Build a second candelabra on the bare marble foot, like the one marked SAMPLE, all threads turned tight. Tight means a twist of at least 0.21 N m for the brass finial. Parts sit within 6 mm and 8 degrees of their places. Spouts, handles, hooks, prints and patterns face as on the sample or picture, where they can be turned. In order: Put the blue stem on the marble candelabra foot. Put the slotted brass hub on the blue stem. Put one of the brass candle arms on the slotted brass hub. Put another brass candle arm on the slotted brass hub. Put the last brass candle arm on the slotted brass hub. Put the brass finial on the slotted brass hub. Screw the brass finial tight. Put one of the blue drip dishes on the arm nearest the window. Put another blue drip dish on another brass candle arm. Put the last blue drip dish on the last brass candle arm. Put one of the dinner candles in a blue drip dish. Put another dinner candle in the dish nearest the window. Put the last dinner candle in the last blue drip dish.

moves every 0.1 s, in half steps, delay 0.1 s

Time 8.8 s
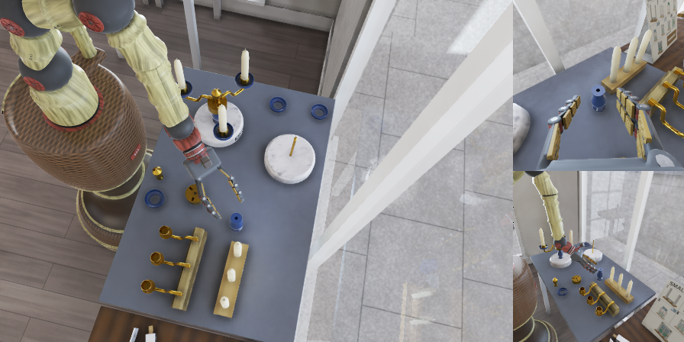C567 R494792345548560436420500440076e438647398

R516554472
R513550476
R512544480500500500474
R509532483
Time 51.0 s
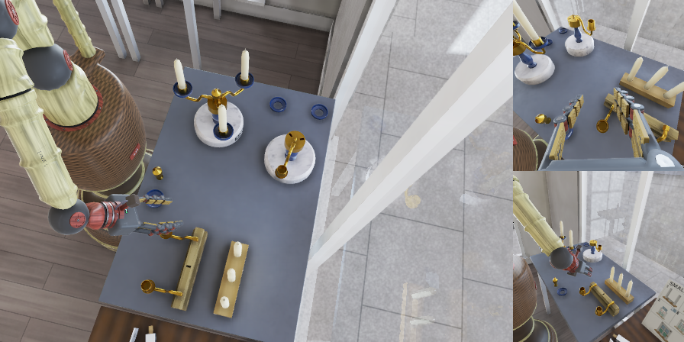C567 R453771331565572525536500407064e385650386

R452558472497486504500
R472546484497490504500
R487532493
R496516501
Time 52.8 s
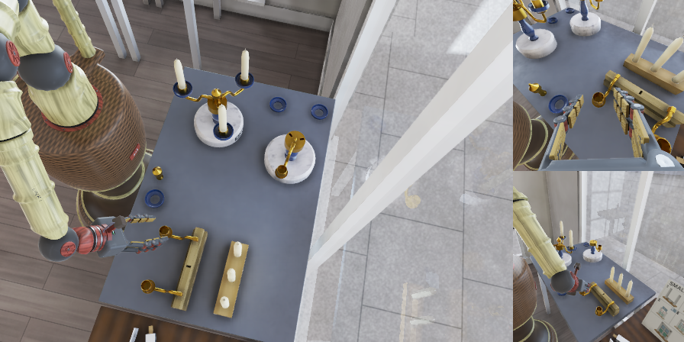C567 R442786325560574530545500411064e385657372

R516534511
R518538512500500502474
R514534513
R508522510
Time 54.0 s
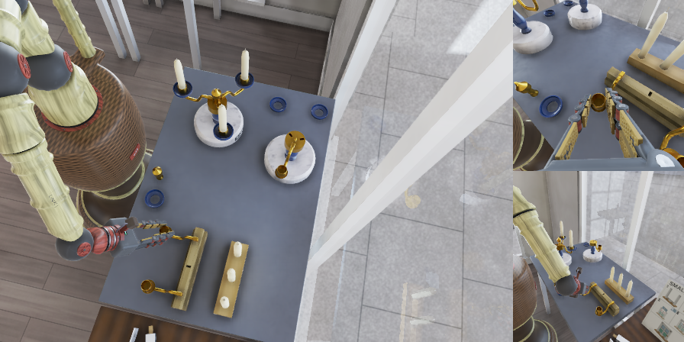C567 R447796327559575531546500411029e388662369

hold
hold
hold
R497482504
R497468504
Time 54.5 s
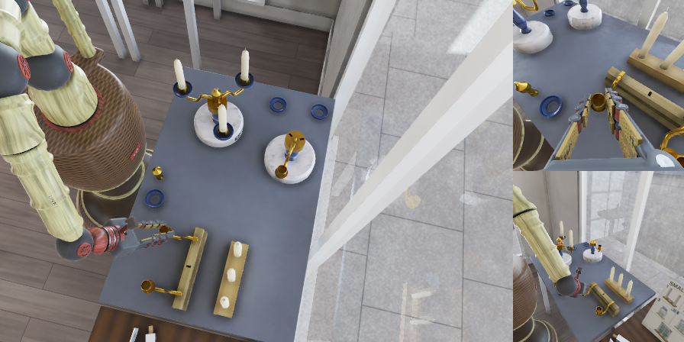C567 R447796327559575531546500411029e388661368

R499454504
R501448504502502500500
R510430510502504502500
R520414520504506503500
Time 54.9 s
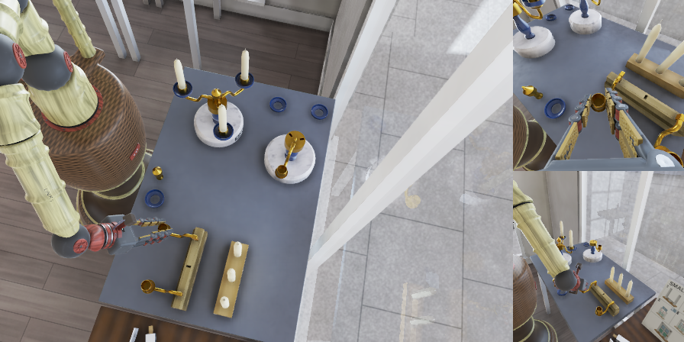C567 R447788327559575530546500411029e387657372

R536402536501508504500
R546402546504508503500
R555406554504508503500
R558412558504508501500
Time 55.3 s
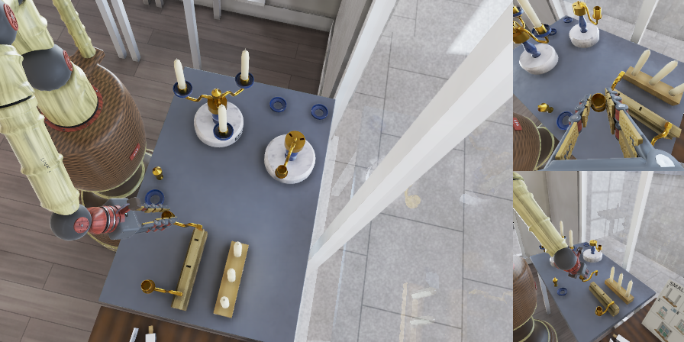C567 R453771333558576528541502409029e387645385

R563418561502510500500
R567424566502510500500
R570430571502510498500
R569436573502510498500
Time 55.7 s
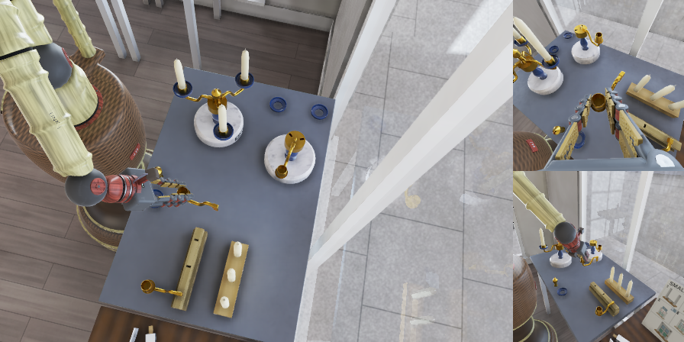C567 R466755345559577524534504406029e385637400

R571444575502512498500
R574448578500512498500
R576456580501512496500
R576464582501514496500
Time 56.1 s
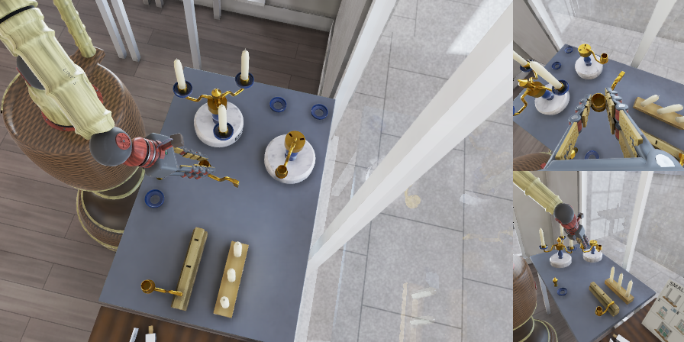C567 R481744360560577520526504404029e381632412

R575472584501514496500e488496520
R577480586501514496500e493498513
R576490588499516496500
R574498588499518496500
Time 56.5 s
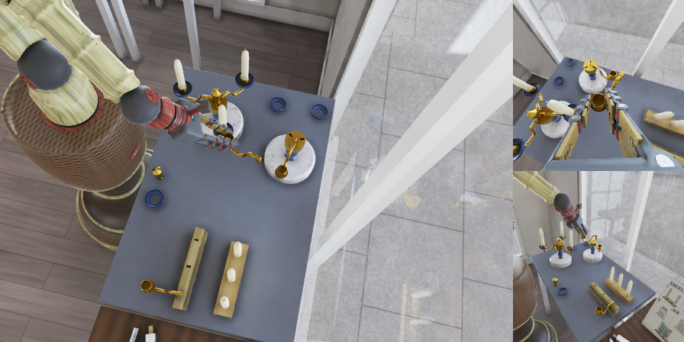C567 R496738377563577513516503401029e378630417

R572512590499518496500
R571520587501518496500
R567534586500518498500
R563542586498518498500
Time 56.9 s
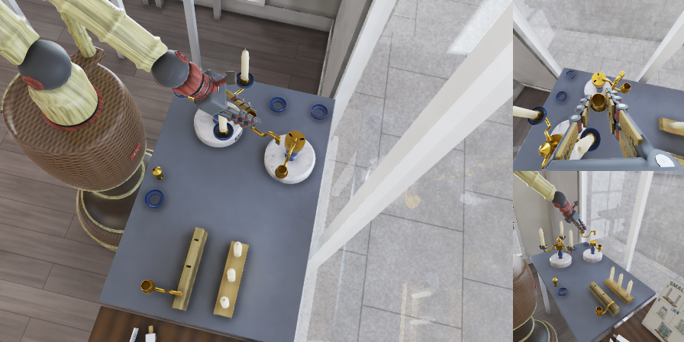C567 R511740395565576503503502400029e383628416

R557556583498520498500
R550562577500522498500
R538562565500520500500
R527556550500518500500
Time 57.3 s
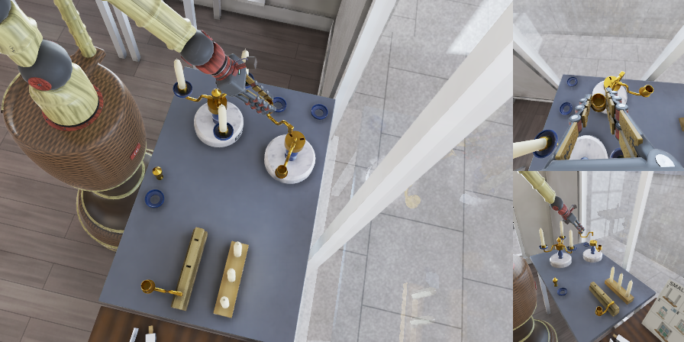C567 R523751412565575493489501401029e403625418

R514544531500514500500
R507528518502510498500
R501512506
R498502502500502500500
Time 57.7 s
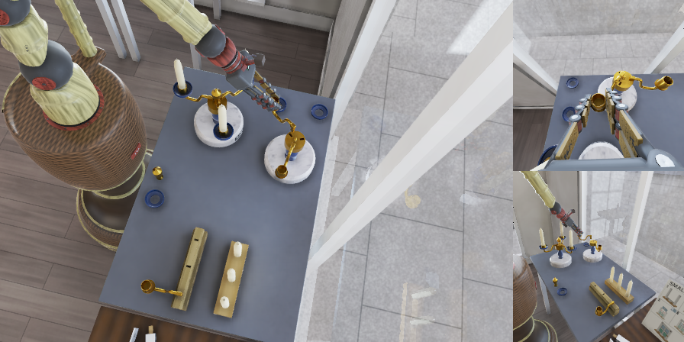C567 R528761420564575486478500402029e416628422

hold
hold
hold
hold
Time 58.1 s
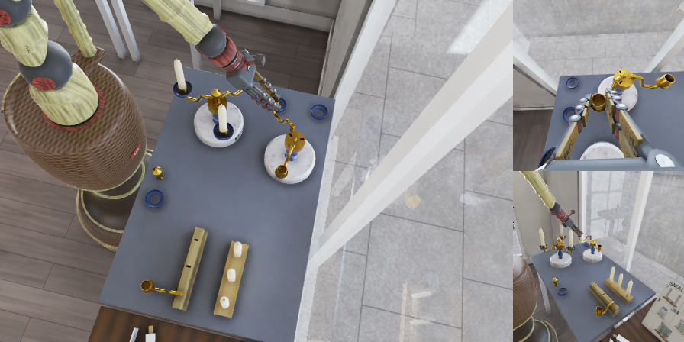C567 R528762420564576485477500403029e417628423

R496496497
R495496495
R495496495
R495496495
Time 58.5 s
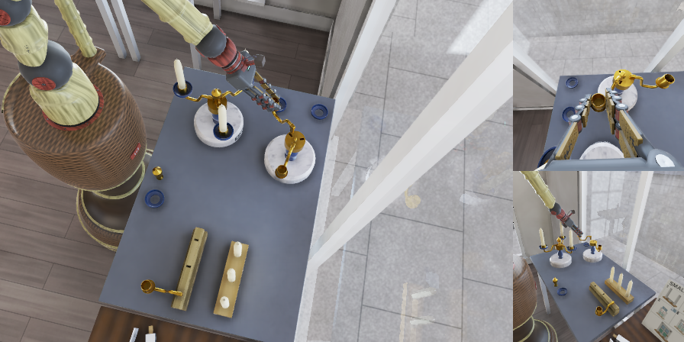C567 R528762420564576485477500403029e417628423

hold
hold
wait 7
R496498499500498498500
R494498497502498498500
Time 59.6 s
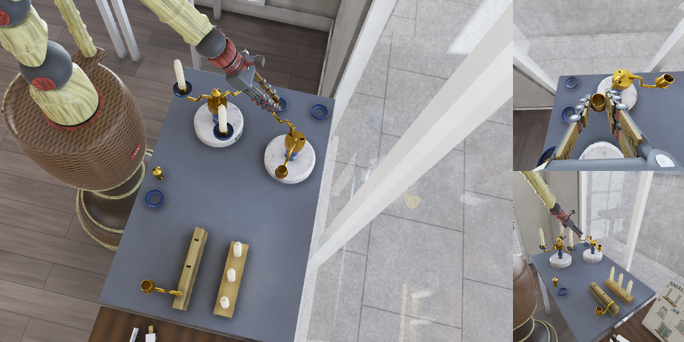C567 R528762419564576486477500403029e416628423

R495496495502496498500
R493496495
R495496495502498498500
R495498495502498498500
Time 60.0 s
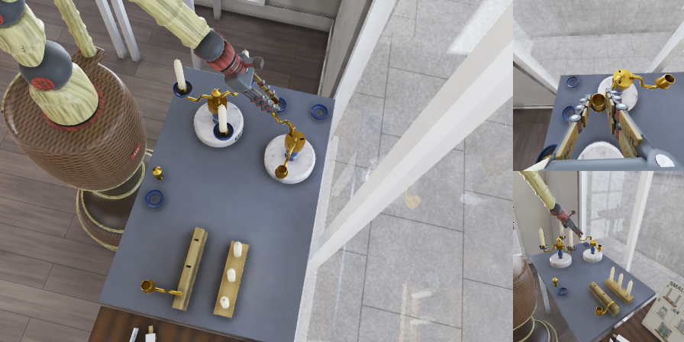C567 R527762419565575488480502402029e414629422

R495498495502496500500
R493500495502496500500
R495498495502498498500
R493502495
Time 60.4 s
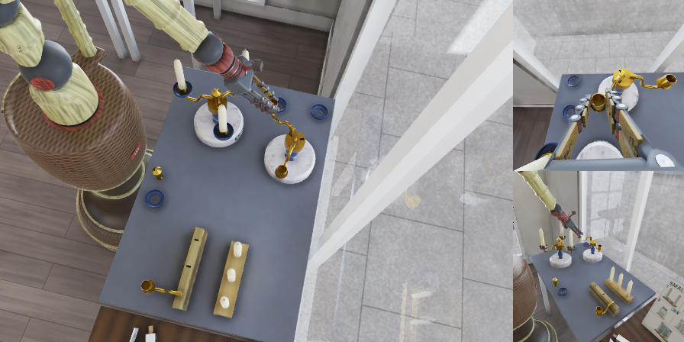C567 R527762418565575491482504402029e412631421

R495504495
R496506497
R498508498
R498506498
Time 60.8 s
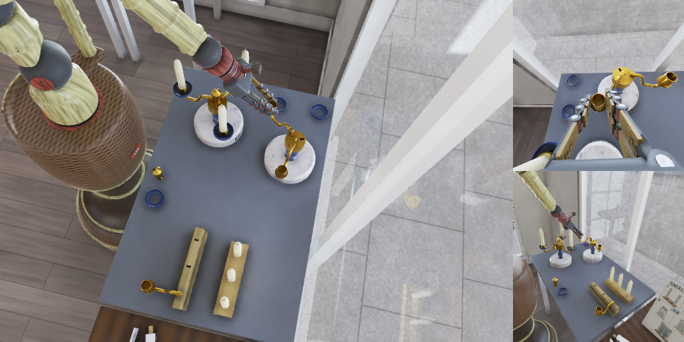C567 R526764417565575491482504402029e411633420

R498506498
R496506499
R496506499
R498506500
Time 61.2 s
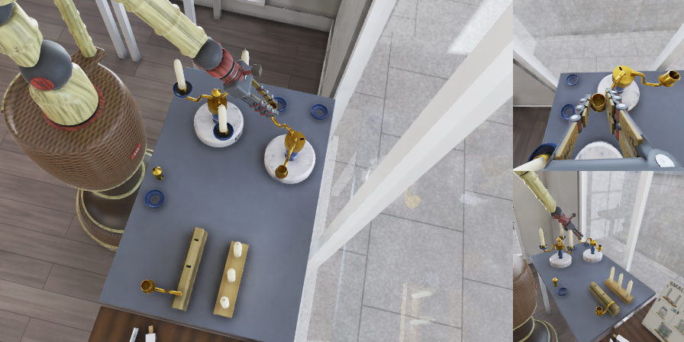C567 R526766417565575491482504402029e412635420

R498506500
R496510499
R496508499
R496506499
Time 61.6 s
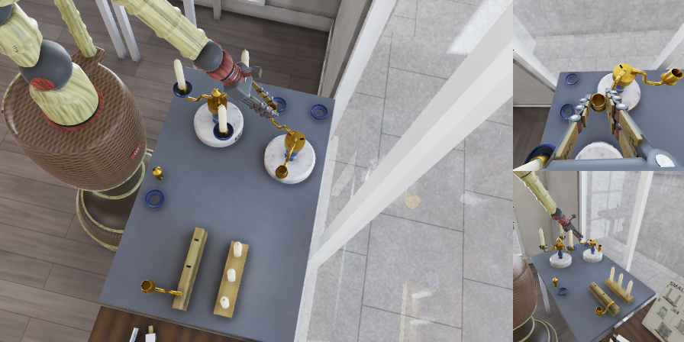C567 R526769417565575491482504402029e412637420

hold
hold
hold
R496496499502500500517
hold
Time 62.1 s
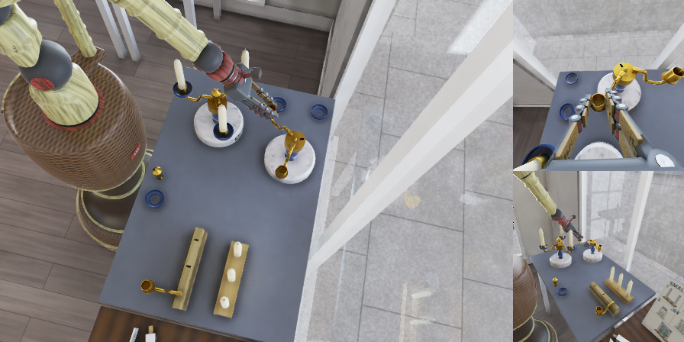C567 R526770417565575491482504402029e412638420

hold
hold
hold
R498498498
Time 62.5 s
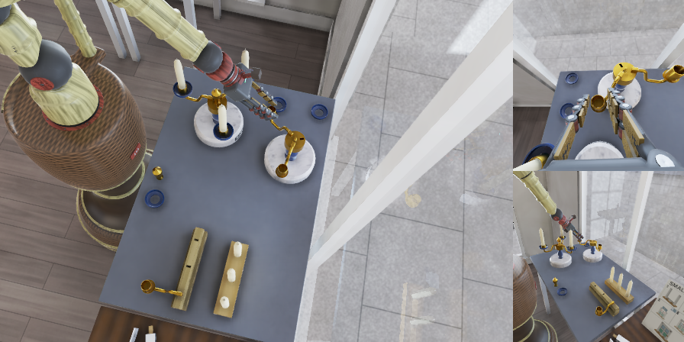C567 R526769418565575492482505402042e412638420

hold
hold
hold
R490480500
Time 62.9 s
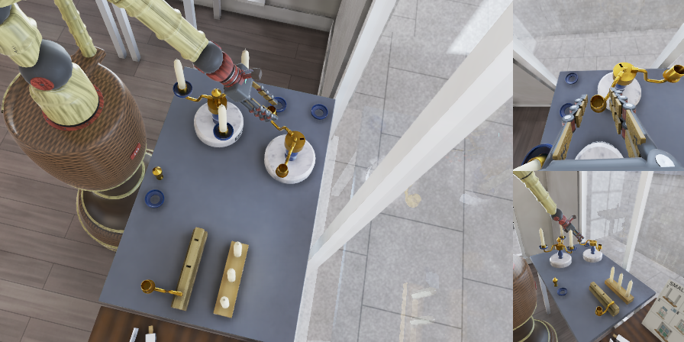C567 R526770417565575492482505402046e412638420

R484462501
R478440496499508496500
R478428486499516494500
R479418463499526494500
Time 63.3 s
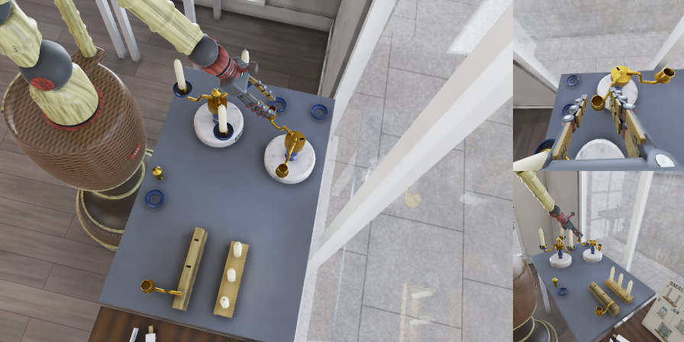C567 R523762417566574489479505402046e409633420

R481416441499534494500
R477422422499540494500
R473428411499542494518
R468438404501542496500
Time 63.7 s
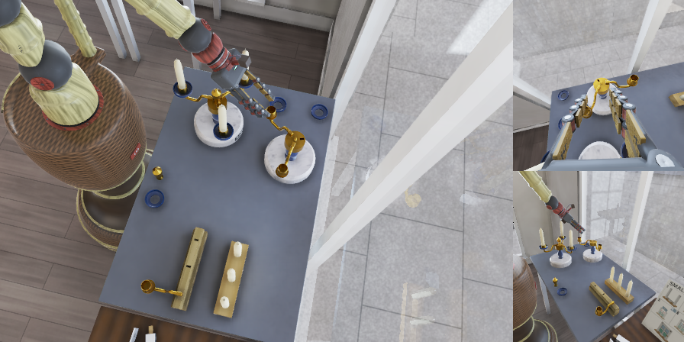C567 R520746405565571474457506410046e403621420

R464448401500542498500
R461460399498542498500
R457468398498542498500
R451478397498542500500
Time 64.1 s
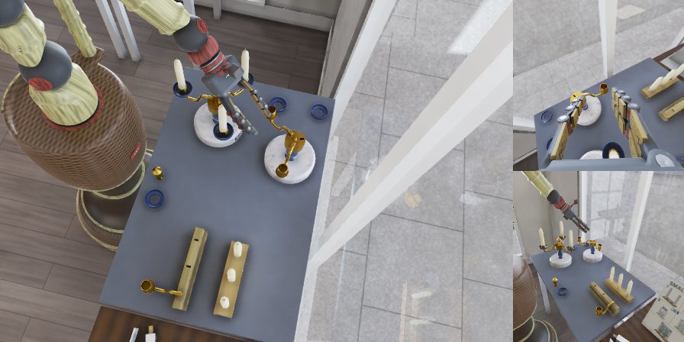C567 R513736386557570457434508425061e397616418

R449484398500542500500
R446496400500542500500
R442502401500542500500
R438512400498542502500
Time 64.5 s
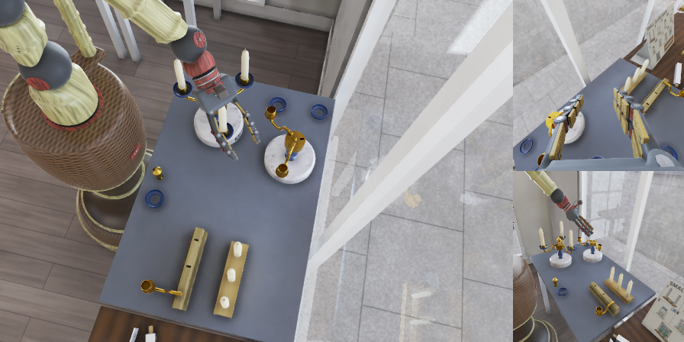C567 R503734366543570443416508447064e396615416

R436516402498542502500
R433524403498542502500
R433528405500544500500
R430536409500544500500
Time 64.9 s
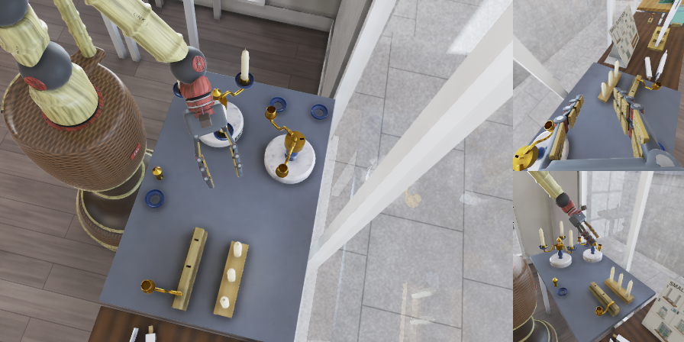C567 R491738346525570433404507472064e399617412

R430542411498542502500
R427548414498540502500
R427552416497540504500
R426554418497540504500
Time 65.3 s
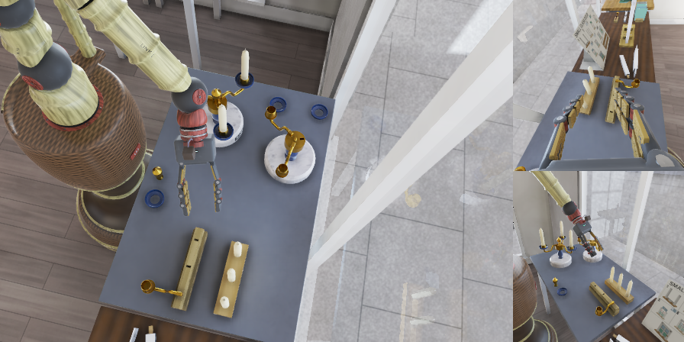C567 R478748329505570429400507500064e408620406

R428558421497540504500
R429562425495540503500
R428566429495540503500e565548429
R430570431495540503500e566556425
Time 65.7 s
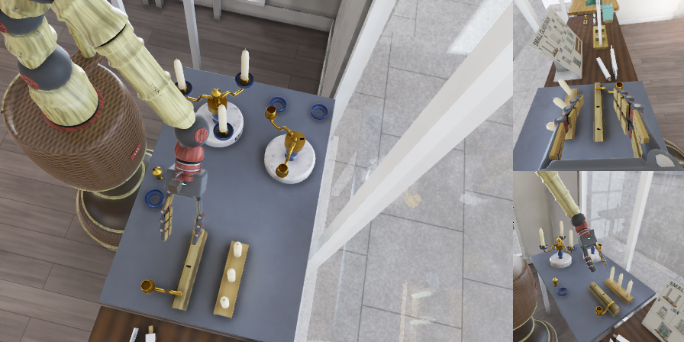C567 R464760314483569429404504527064e418627395

R432572434495540505500e562564423
R435576438497538506500e560574422
R439574445497538506500e554576421
R452564456495534505500e550570432
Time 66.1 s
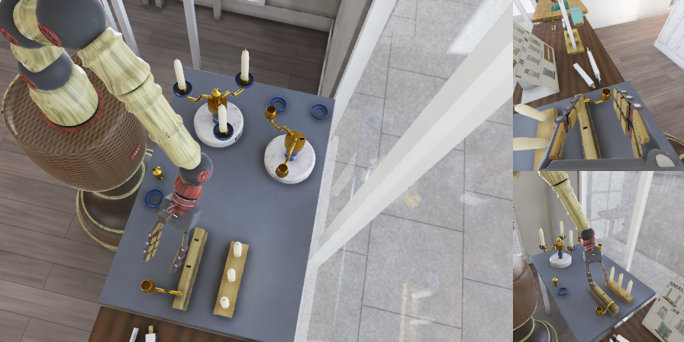C567 R451774301463566435414502552064e429638380

R463554468495528505500e544566443
R479534482497520506500
R487520491497514504500
R494508497
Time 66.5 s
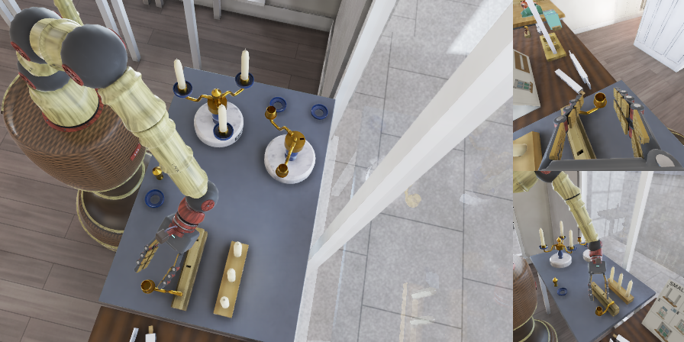C567 R445785294449563442425500566064e437650369

hold
R498498502
hold
hold
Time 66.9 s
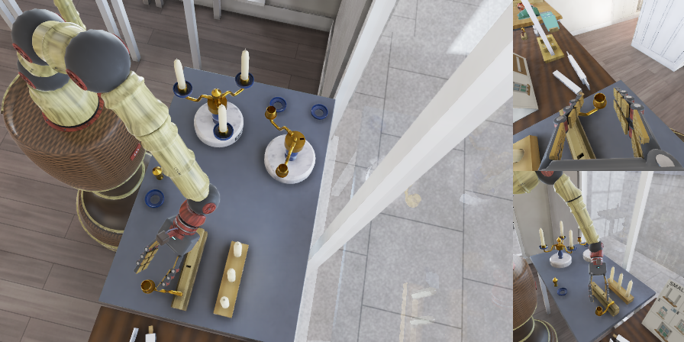C567 R444785294448563442426500567064e438652368

hold
hold
R501498504
hold
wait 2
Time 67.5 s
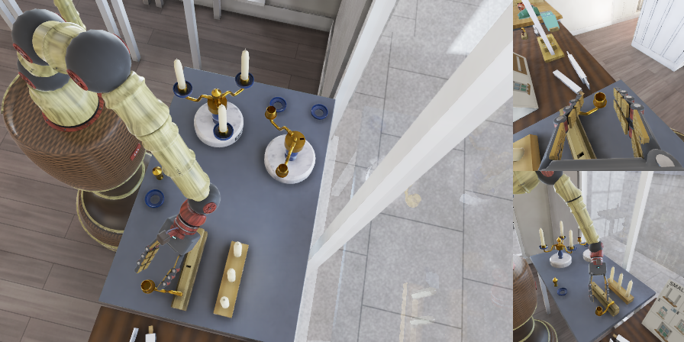C567 R445786294448563442426500567064e438652368

R492508498
R487520493
R482534488
R482538486500500500474
R484534489
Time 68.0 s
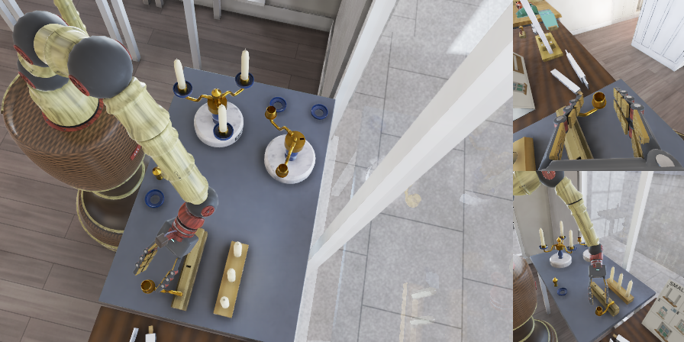C567 R443790293448563442426500567064e439655366

R487522493
R494508497
R498500502
hold
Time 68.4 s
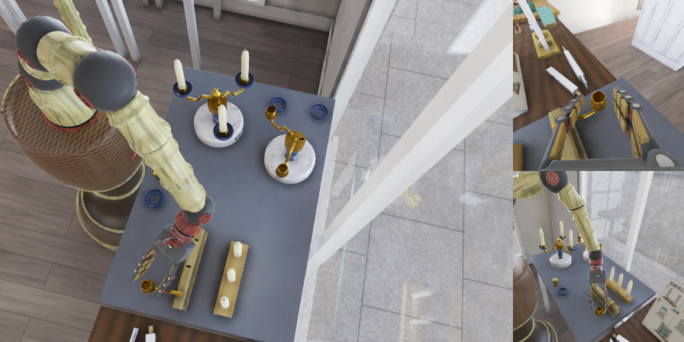C567 R441796291447563443426500568060e439659362

R499496504500500500466
hold
hold
hold
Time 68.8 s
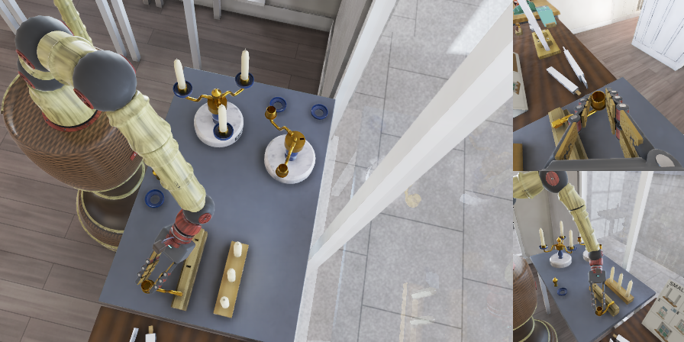C567 R441796291447563443426500567030e440659363

hold
hold
hold
hold
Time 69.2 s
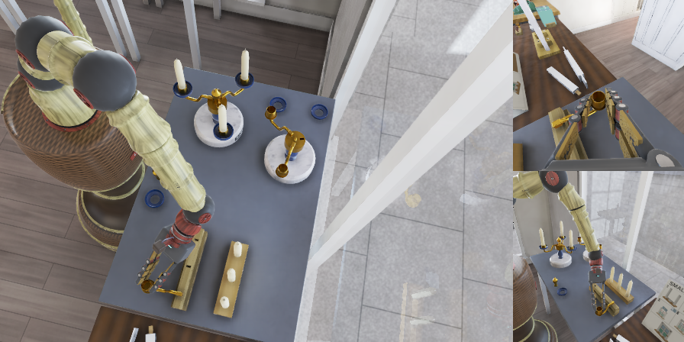C567 R441796291448563443426500567029e439659363

R498482502
R498468502
R498458502500502500500
R497460504500508500500
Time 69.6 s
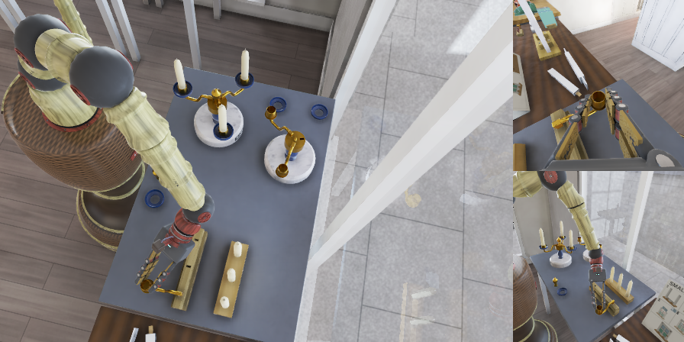C567 R441792291448563443426500567029e438657363

R500458508500518500500
R506456513500526498500
R513452525502534498500
R515450536502538498500
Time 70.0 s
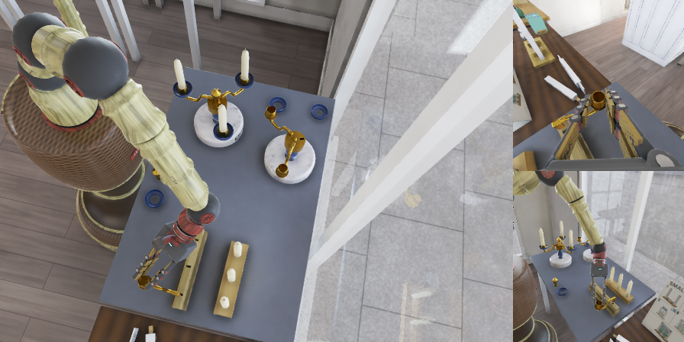C567 R441784293441564450436500577029e437653365

R522446545504540499500
R527446550504540499500
R532448555504540499500
R536450558502540498500
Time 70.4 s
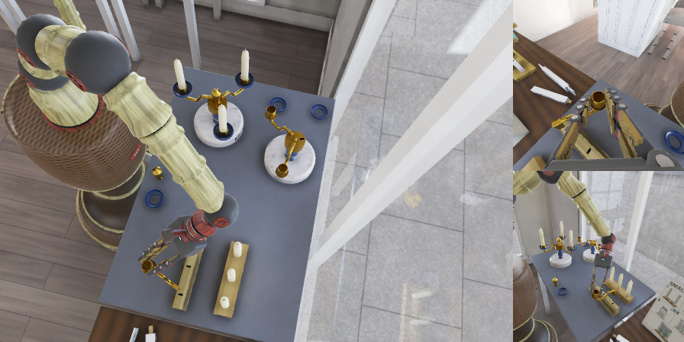C567 R446774301431565470459498591029e438651367

R537450560502542498500
R541452561502542498500
R545454564503540496500
R548454565503540496500
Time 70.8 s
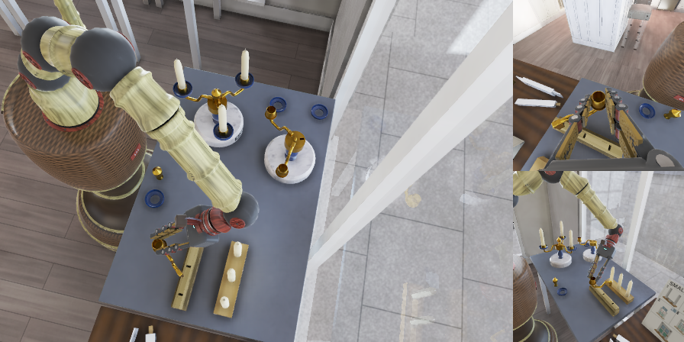C567 R454765313426567491485497599029e440650368

R550454567502540498500
R552458567504542499500
R556460568504542499500
R560460569502542498500
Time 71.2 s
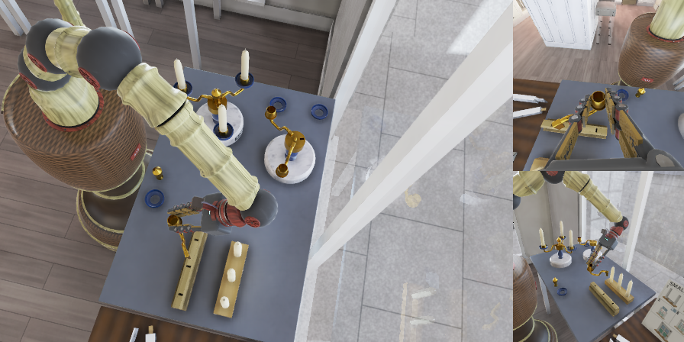C567 R465757326428568513513495599029e443651369

R562464569502540498500
R564464570503540496500
R566466568503542496500
R570468569502542498500
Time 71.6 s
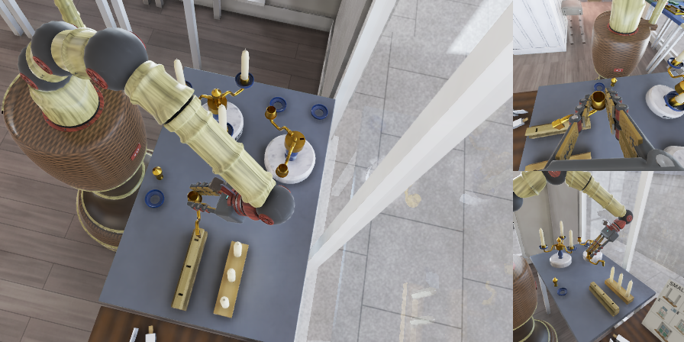C567 R478750340435569533539493592029e445652370

R572472569502542498500
R574474570502540498500
R576476568502542498500
R579478566502542498500
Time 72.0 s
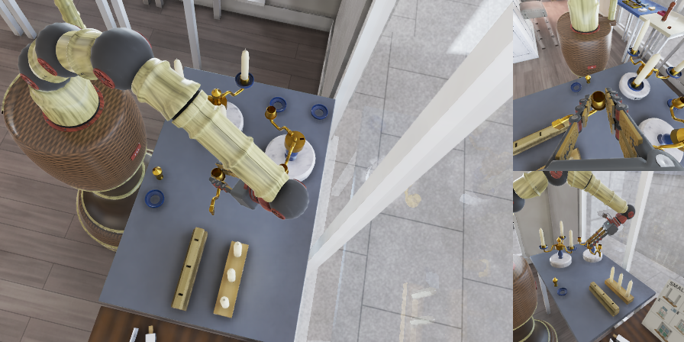C567 R493745353447569550563492578029e447653371

R583480565502542498500
R585484566500542498500
R587486566500542500500
R589490564502542500500
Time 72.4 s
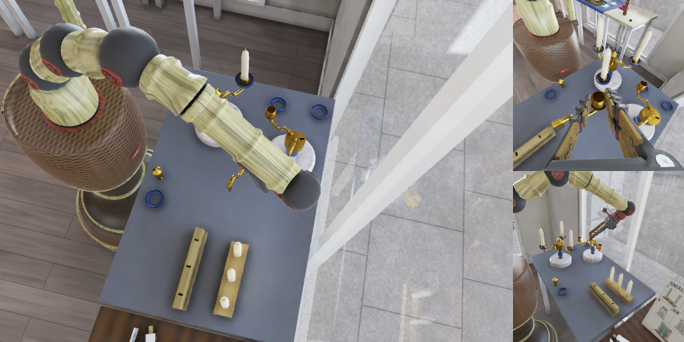C567 R510742366464569563582491557029e450654373

R592494561502542500500
R594498559502542500500
R595502557502542500500
R595506555504542501500
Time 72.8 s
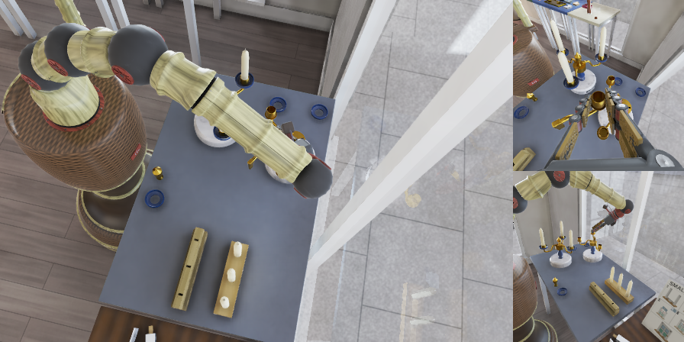C567 R529741378481568571594492532029e453656375

R598512552504542501500
R598518550504542501500
R597524546504540503500
R596530541506542503500
